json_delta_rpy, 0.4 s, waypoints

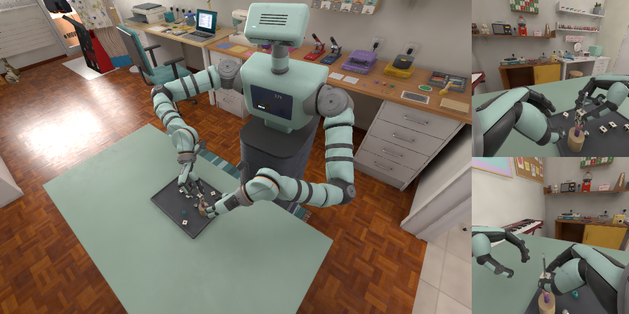R 580 -19 121, 3 71 -70, 100 -4 0, 4, tips 13 28 105, 14 52 106, 5 37 54. L 586 46 126, -6 -70 -71, -100 9 0, 30, tips 13 -18 104, 18 -61 105, 4 -60 105. Base. Camera 819 331 718, -55 -42 -73, -57 82 -5

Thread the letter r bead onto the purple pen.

{"right": {"position": {"x": -0.5, "y": 0.3, "z": -1.6}, "grip": 0.00, "thumb": {"thumb_x": 0.0, "thumb_y": 1.0, "thumb_z": 0.0}, "index": {"index_x": 0.0, "index_y": -1.0, "index_z": 0.0}, "middle": {"middle_x": 0.0, "middle_y": 0.0, "middle_z": 0.2}}, "left": {"position": {"x": -0.1, "y": 0.3, "z": 0.0}, "thumb": {"thumb_x": 0.1, "thumb_y": 0.2, "thumb_z": 0.0}, "index": {"index_x": 0.0, "index_y": -0.1, "index_z": 0.0}, "middle": {"middle_x": 0.0, "middle_y": -0.1, "middle_z": 0.0}}, "base": {"forward": 0.0, "left": 0.1, "turn_left": 0.0}}
